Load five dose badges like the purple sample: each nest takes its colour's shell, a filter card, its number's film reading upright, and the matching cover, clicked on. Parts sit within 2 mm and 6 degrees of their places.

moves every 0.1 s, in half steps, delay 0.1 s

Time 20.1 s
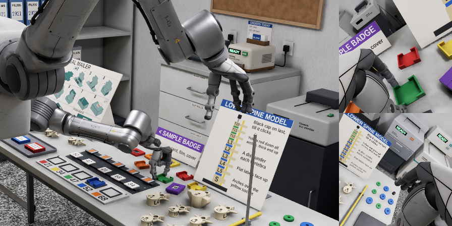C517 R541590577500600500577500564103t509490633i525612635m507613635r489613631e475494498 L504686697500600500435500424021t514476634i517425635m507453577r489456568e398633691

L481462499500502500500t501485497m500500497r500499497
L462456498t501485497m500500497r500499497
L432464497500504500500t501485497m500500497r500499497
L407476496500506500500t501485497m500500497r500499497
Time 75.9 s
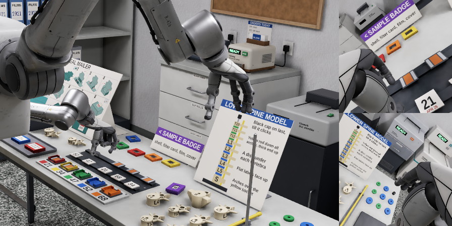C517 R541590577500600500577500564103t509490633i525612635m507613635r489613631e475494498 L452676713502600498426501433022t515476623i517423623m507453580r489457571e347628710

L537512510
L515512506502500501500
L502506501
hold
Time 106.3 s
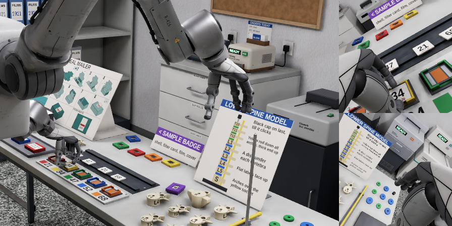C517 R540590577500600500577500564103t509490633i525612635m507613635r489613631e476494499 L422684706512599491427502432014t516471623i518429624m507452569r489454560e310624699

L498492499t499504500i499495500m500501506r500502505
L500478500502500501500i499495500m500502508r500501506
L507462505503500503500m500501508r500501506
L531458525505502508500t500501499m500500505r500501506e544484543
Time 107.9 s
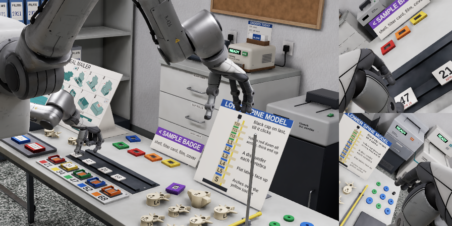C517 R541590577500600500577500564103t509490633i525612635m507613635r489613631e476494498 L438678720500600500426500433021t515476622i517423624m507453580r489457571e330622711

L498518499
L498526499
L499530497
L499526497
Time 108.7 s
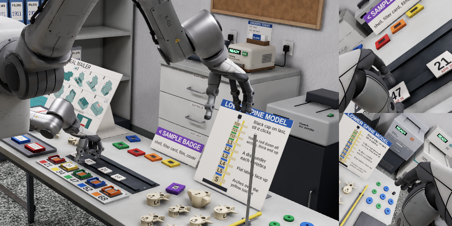C517 R540590577500600500577500564103t509490633i525612635m507613635r489613631e476494498 L438686720500600500426500433021t515476622i517423624m507453580r489457571e331626708

Lt500499500i500503499
Lt501495500i501506499
Li501505500
Lt501495500i501505500
Lt501496500i501504500
Lt500499500i500501500
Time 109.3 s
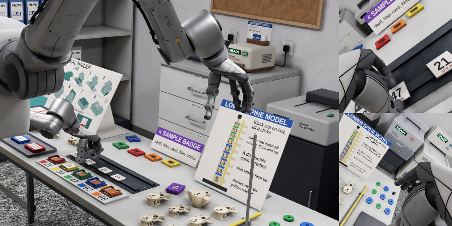C517 R540590577500600500577500564103t509490633i525612635m507613635r489613631e476494498 L438686720500600500426500433014t516471622i518428624m507453580r489457571e331626708

Lt500496499i500504499m500500498r500500499
Lt500495499i500504498m500500496r500500497
Lt501494499i501505498
L498490499m500500497r500500497
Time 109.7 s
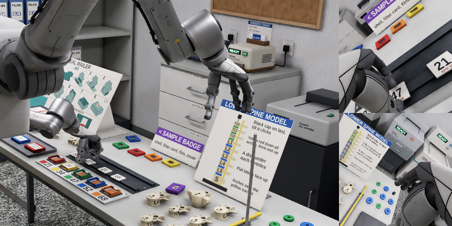C517 R540590577500600500577500564103t509490633i525612635m507613635r489613631e476494498 L438686720500600500426500433014t516471622i518429624m507452578r489457570e331626708

L496478499499500502500t501493498i501506498m500500497r500500497
L498464489t501492498i501507498m500500497r500500497
L497456473497500501500t501491497i501508497m500500497r500500497e505486515
L494464448497500503500t501491498i501509497m500500497r500499497
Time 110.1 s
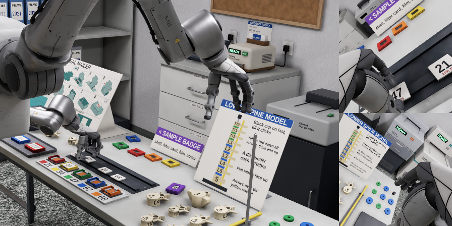C517 R540590577500600500577500564103t509490633i525612635m507613635r489613631e476494498 L438683719499600500426499433014t516471623i518429624m507452574r489457566e330624709

L495474425496500505500
L493486412496500505500t501491498m500500497r500499497
L492498409497500503500
L494504421497498503500
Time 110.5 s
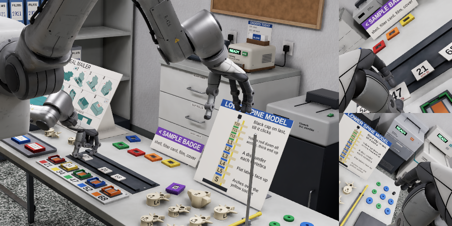C517 R540590577500600500577500564103t509490633i525612635m507613635r489613631e475494499 L436676705497600497426496433013t516471623i518429624m507452571r489456563e332627708

L495508436497498503500t501491497m500499498r500498499e516526481
L496512460497500503500
L497516480
L497512492
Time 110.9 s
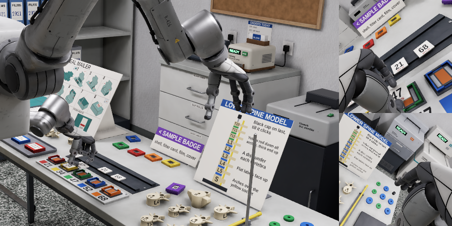C517 R541590577500600500577500564103t509490633i525612635m507613635r489613631e475494499 L436678691495600495427493432014t516471623i518429624m507451568r489454561e335633703

hold
hold
hold
L499504502501502503500
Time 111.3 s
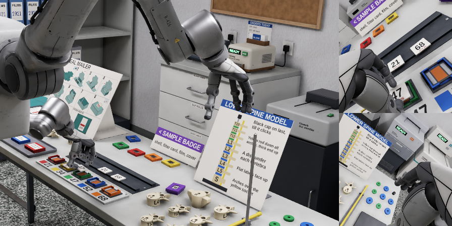C517 R540590577500600500577500564103t509490633i525612635m507613635r489613631e475494499 L435680690495600495427492432014t516471623i518429624m507451568r489453561e335633702

L501512503502504505500
L500516500
L498514499
L499508497497500497500
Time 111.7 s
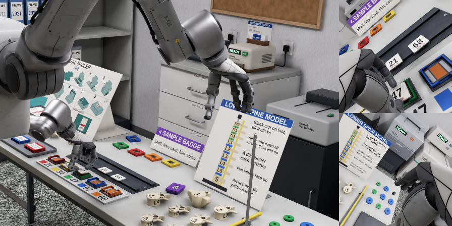C517 R541590577500600500577500564103t509490633i525612635m507613635r489613631e475494499 L436682690492600496426491434014t516471623i518429624m507451568r489453561e336634703

L499502497492498493500
L498502499490498492500
L499502504493500491500
L499502504498500489500
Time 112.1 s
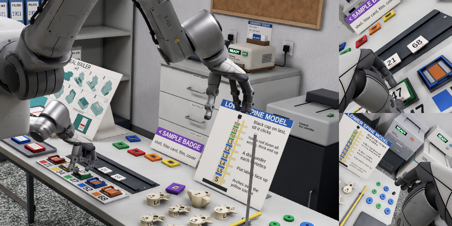C517 R540590577500600500577500564103t509490633i525612635m507613635r489613631e475494499 L436683690496599491426491433014t516471623i518429624m507451568r489453561e333634702

L499502504505500487500
L496504500511500489500
L495506496511500489500
hold
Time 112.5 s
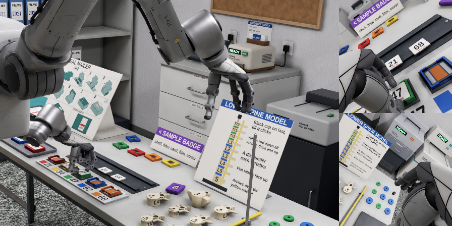C517 R540590577500600500577500564103t509490633i525612635m507613635r489613631e475494499 L436684690505600495425500433014t516471623i518429624m507451568r489453561e329634699

L496500499
hold
hold
hold
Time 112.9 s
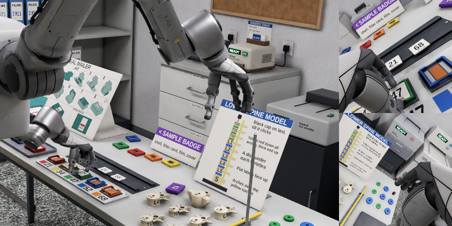C517 R541590577500600500577500564103t509490633i525612635m507613635r489613631e475494499 L436685690507600496425502433014t516471623i518429624m507451568r489453561e327635698

Lt500494498i501506498
L498498499t500499500i500501500
L498496499t500501500i500499500
hold
L498496499t500502500i500498500
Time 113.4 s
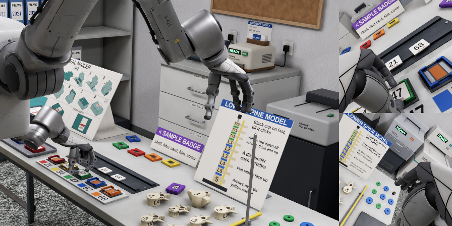C517 R540590577500600500577500564103t509490633i525612635m507613635r489613631e475494499 L436684690507600496425502433014t516471623i518429624m507451568r489453561e327635698

L498492499t499504500i499496500m500501505r500502504
L498482499t499505500i499495500m500502508r500503507
L501472503502500501500m500502508r500503507
L518462514503500503500i500498499m500500506r500501506e531490525
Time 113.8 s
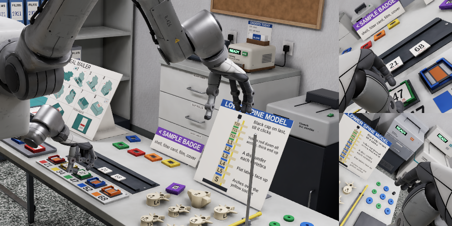C517 R541590577500600500577500564103t509490633i525612635m507613635r489613631e475494499 L436682690507600496425502433019t516474623i517425624m507453572r489456564e328635698

L537460525502500505500m500500505r500500504e553488534
L555472534502500505500e567490532
L564486540502500505500e573494526
L558498538502500505500e566496519
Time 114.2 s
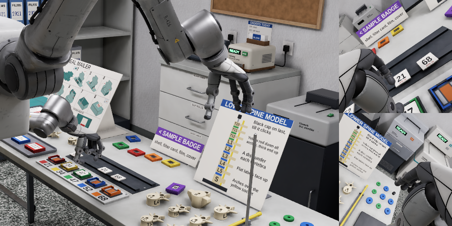C517 R540590577500600500577500564103t509490633i525612635m507613635r489613631e476494499 L443676695504600498425501433022t515476623i517423623m507453580r489457571e337633704

L546504531503500503500e553498512
L528510517504500501500e535500505
L512512509502500501500e518502498
L503508503
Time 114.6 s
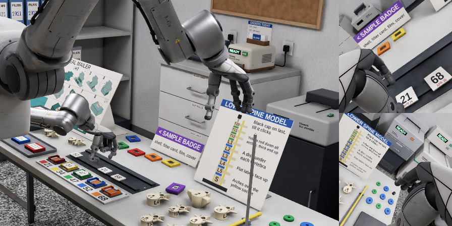C517 R541590577500600500577500564103t509490633i525612635m507613635r489613631e475494499 L453676701500600499425500433022t515476623i517423623m507453580r489457571e348632707

hold
hold
hold
L496508499
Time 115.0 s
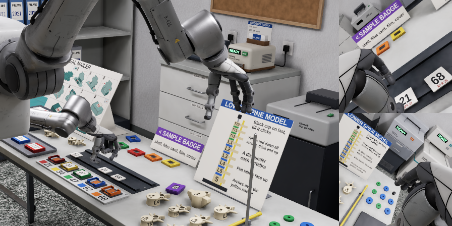C517 R541590577500600500577500564103t509490633i525612635m507613635r489613631e475494498 L454678702500600500425500433022t515476623i517423623m507453580r489457571e349633706

L496518499
L499528497500498500500
L498532499
L497526501
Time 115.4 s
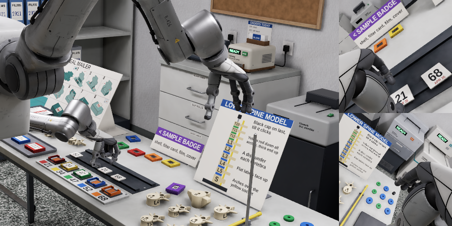C517 R541590577500600500577500564103t509490633i525612635m507613635r489613631e475494498 L454683702500600500426500433022t515476623i517423623m507453580r489457571e349634705

L498518499
hold
L498502499
hold
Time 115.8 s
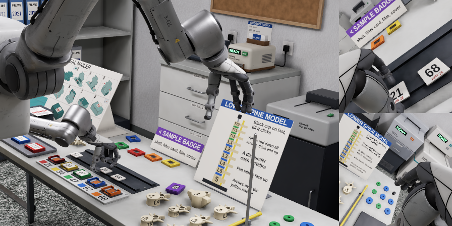C517 R541590577500600500577500564103t509490633i525612635m507613635r489613631e475494498 L454686702500600500426500433022t515476623i517423623m507453580r489457571e348636703

hold
Lt500498499i500501500
Lt501494500i500504501
Lt501495500
Lt501495500i501505500
Lt501495500i501506500
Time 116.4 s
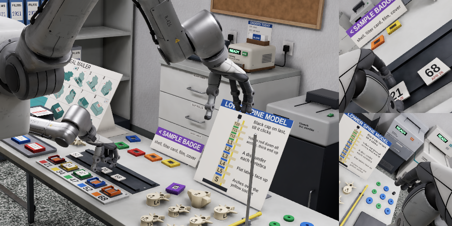C517 R541590577500600500577500564103t509490633i525612635m507613635r489613631e475494498 L454686702500600500426500433016t516472622i517426624m507453580r489457571e348636703

Lt500498500i501506500
Lt500498499i500503498
Lt500495498i500504497m500500498r500500498
L497498501m500500497r500500497
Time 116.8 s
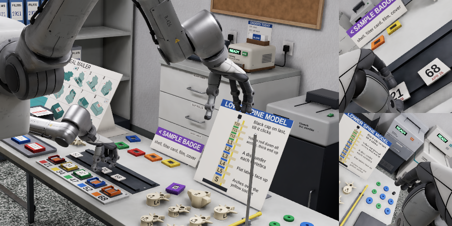C517 R541590577500600500577500564103t509490633i525612635m507613635r489613631e475494498 L454686702500600500426500433013t516471623i518429624m507453580r489457571e348636703

L497486501t501493499i501505499m500500496r500500497
L494474500t501492498i501506498m500500496r500500497
L478462507499500502500e489478522
L459456516499500504500t500492498i501509497m500500497r500500497
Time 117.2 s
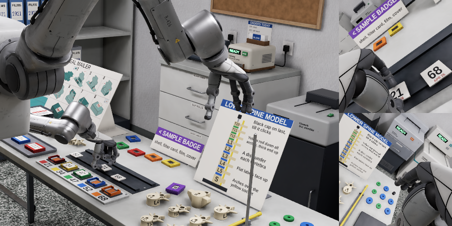C517 R541590577500600500577500564103t509490633i525612635m507613635r489613631e475494498 L454683702500600500426500433013t516470622i518428624m507453575r489456567e348635704

L433464528m500500497r500499497
L409480536497498503500
L396490541496498505500t501491497m500500497r500499497
L393496542496498505500e402440514
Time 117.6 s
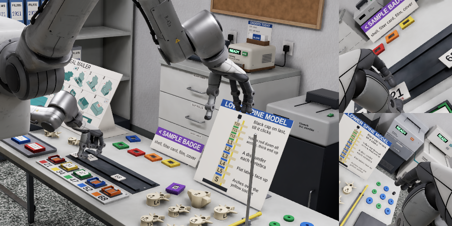C517 R541590577500600500577500564103t509490633i525612635m507613635r489613631e475494499 L438676708498600498427497432013t516470623i518429624m507453572r489456564e336628708

L396500541t501491497m500499497r500499498e404434510
L401502541497500503500
L412504534497500503500
L425506529497498503500t501491498m500499499r500499499
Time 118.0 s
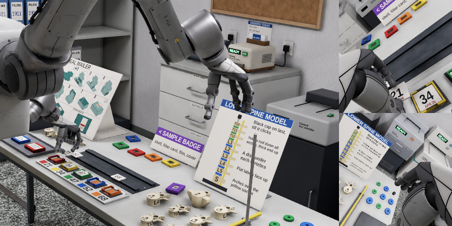C517 R540590577500600500577500564103t509490633i525612635m507613635r489613631e475494499 L417677717495600496427494432013t516470622i518429624m507452568r489454561e314614710

L450512519
L472516511
hold
L496504500
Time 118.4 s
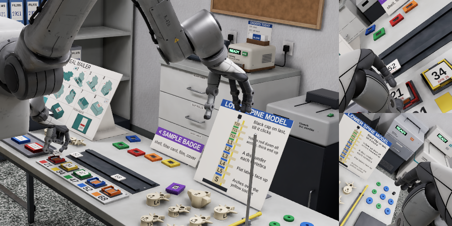C517 R540590577500600500577500564103t509490633i525612635m507613635r489613631e475494499 L407679721494600494428492431014t516470623i518429624m507451568r489454560e305607709

hold
hold
L501504496501500503500
L501512496500498504500
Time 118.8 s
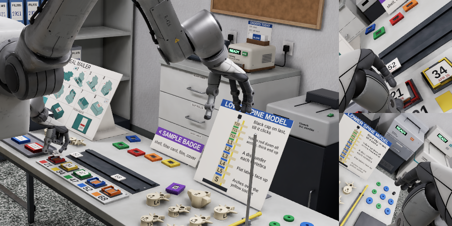C517 R540590577500600500577500564103t509490633i525612635m507613635r489613631e475494499 L407680721494600495428492431014t516470623i518429624m507451568r489454560e305607709

L501516498
L500514500
L501508498498500495500
L500502496493500491500
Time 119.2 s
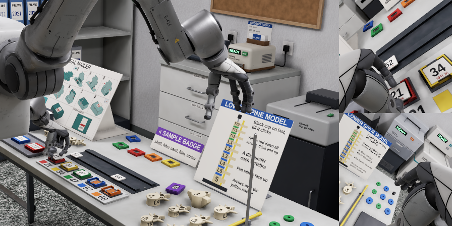C517 R540590577500600500577500564103t509490633i525612635m507613635r489613631e475494499 L408683721493600494428491431014t516470623i518429624m507451568r489454560e306610708

L499500497491498490500
L499500502491498490500
L499502504499500491500
L499504504506500490500
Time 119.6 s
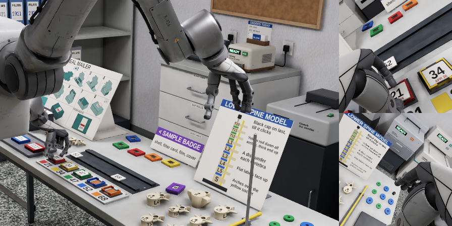C517 R540590577500600500577500564103t509490633i525612635m507613635r489613631e475494499 L408683721499599489428491431014t516470623i518429624m507451568r489454560e304609707

L496504499511500489500
L495504496511500489500
hold
hold
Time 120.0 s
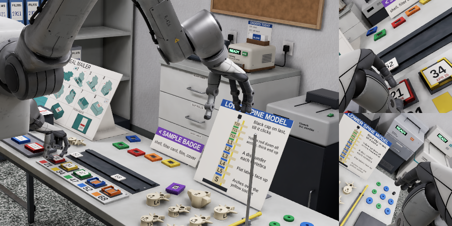C517 R540590577500600500577500564103t509490633i525612635m507613635r489613631e475494499 L408685721507600495428501431014t516470623i518429624m507451568r489454560e301612702

hold
L499498497t501493498i501506498
Lt500498499i500502499
L499496497t500501500i500499500
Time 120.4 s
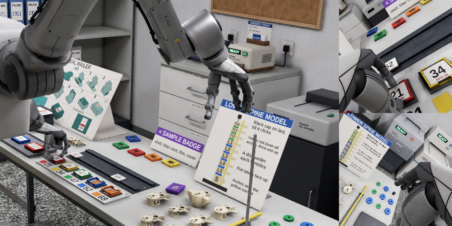C517 R541590577500600500577500564103t509490633i525612635m507613635r489613631e475494499 L408685721507600495428502431014t516470623i518429624m507451568r489454560e300613701

L498496499
L498494499t500502500i500499500
L498492499t500503500i500497500m500501504r500501504
L500478500t499505500i499495500m500502507r500501506
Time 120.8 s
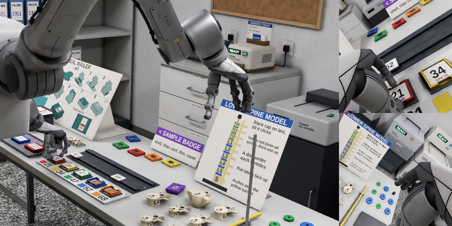C517 R540590577500600500577500564103t509490633i525612635m507613635r489613631e475494499 L408684721507600495428502431016t516471623i518427624m507452568r489454560e300612702

L507462505502502501500m500502508r500501506e508472524
L530458527505502504500m499500507r500501505
L555464547504502506500m499499505r500502505
L564480557503504508500
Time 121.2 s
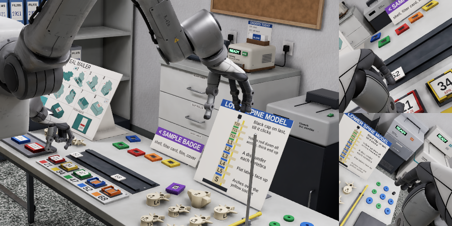C517 R540590577500600500577500564103t509490633i525612635m507613635r489613631e476494499 L412677725505600497427502431021t515476623i517423624m507453577r489455568e303609706

L561494554505504508500m500500502
L542508536504502506500r500500501
L521514519503500503500
L504510506
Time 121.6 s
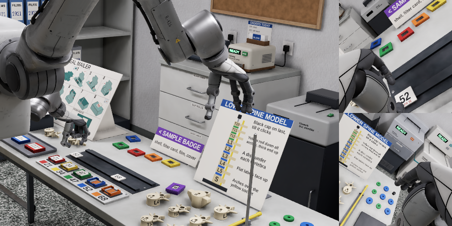C517 R541590577500600500577500564103t509490633i525612635m507613635r489613631e476494499 L423677735500600499426499433022t515476623i517423624m506453580r489457571e316610714

hold
hold
hold
L500508500
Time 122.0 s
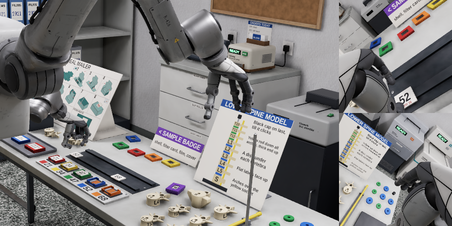C517 R540590577500600500577500564103t509490633i525612635m507613635r489613631e475494498 L424678735500600500426500433022t515476623i517423624m506453580r489457571e317611714

L500518500
L498526499
L499530497
L499526497
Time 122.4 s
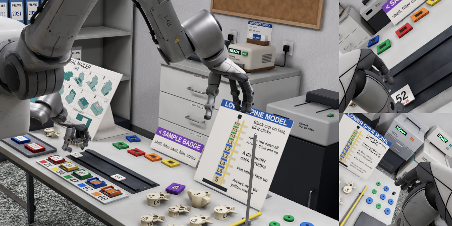C517 R540590577500600500577500564103t509490633i525612635m507613635r489613631e475494498 L424682735500600500426500433022t515476623i517423624m506453580r489457571e318613712

L498518499
L500508500
hold
hold
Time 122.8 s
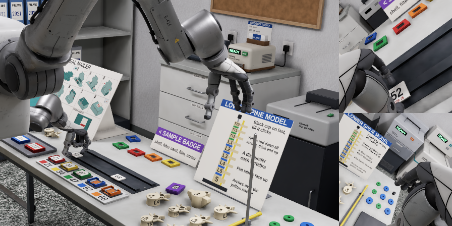C517 R540590577500600500577500564103t509490633i525612635m507613635r489613631e475494498 L424686736499600500426500433022t515476623i517423624m506453580r489457571e319616711

L499498497
Lt500498500i500503500
Lt501494500i501506500
hold
Lt501495500i501506500
Lt500499500i500503500
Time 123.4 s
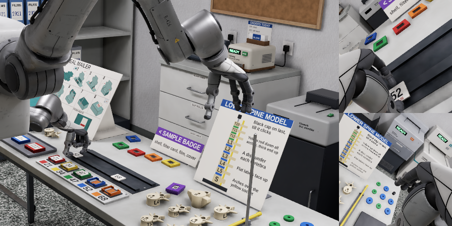C517 R540590577500600500577500564103t509490633i525612635m507613635r489613631e475494498 L424686735500600500426500433015t516472623i518427624m506453580r489457571e319616711

Lt500497499i500504498
L498498499t501494498i501505497m500500497r500500497
L498488499
L499476497t501493498i501505498m500500496r500500497
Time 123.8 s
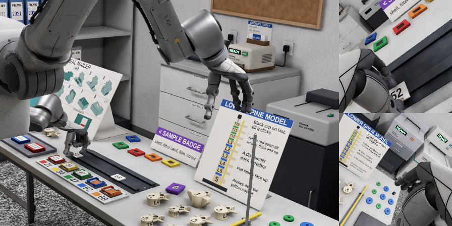C517 R540590577500600500577500564103t509490633i525612635m507613635r489613631e476494499 L424686735500600500426500433013t516471622i518429623m507453579r489457571e319616711

L505464487t501493498i501506498m500500497r500500497e503482514
L512458470t501492498i501507498m500500497r500500497
L522464444499500502500t501491498i501508498m500500497r500500497
L532476422497500503500t501491498i501509497m500500497r500499497
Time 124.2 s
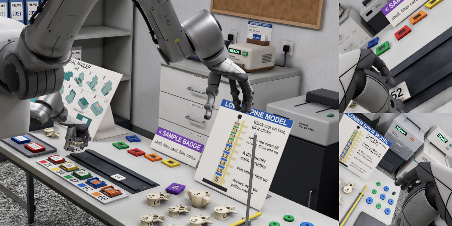C517 R540590577500600500577500564103t509490633i525612635m507613635r489613631e475494499 L425679733500600500426500433013t516470622i518429624m507453575r489457566e319613713

L537486409497500503500t501492498m500500497r500499497
L539494406497500503500t501492498m500500497r500499497
L539500404499500504500e558548484
L541500404499500504500m500499498r500499498
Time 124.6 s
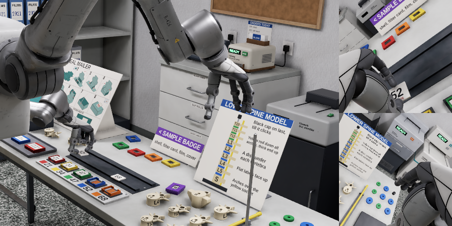C517 R540590577500600500577500564103t509490633i525612635m507613635r489613631e475494499 L433676714498600498426497433013t516470622i518429624m507453571r489455562e326622710

L539498404497500503500
L539498404497500503500
L538500407497500503500m500499499r500499499e570546469
L537502411497500503500e571540467
